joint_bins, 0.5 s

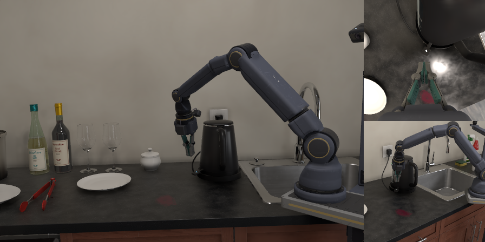R joints -15 38 -17 83 -5 57 78, 613 -29 120, 7 -25 -97, -96 -26 0, 0. Camera -260 907 434, 69 -71 -15, -72 -69 -3

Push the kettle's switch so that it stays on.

109 109 127 111 124 167 140 158
